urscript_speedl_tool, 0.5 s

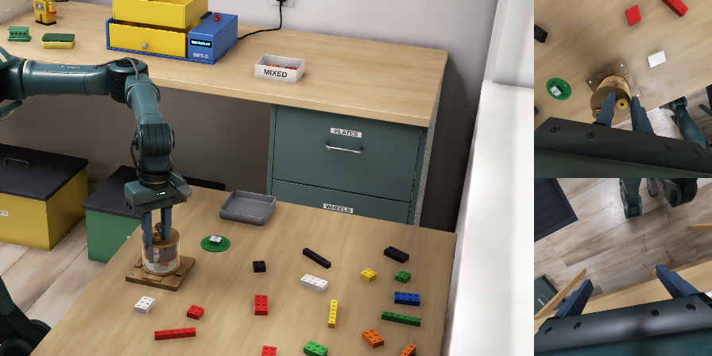R -515 781 1093, 0 100 0, 43 0 90, 110. L -177 840 1345, 0 100 1, -85 1 -53, 27. Base. Camera 946, 2 46 89, 100 -5 0

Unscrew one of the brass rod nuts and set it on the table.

speedl(in_tool([0.000, 0.000, 0.000, 0.00, 0.00, 0.00]), a=5) # right
rq_move(0) # right
speedl(in_tool([-0.004, 0.008, -0.001, 0.00, 0.00, 2.17]), a=5) # left
rq_move(196) # left
set_base([0.000, 0.000, 0.000])
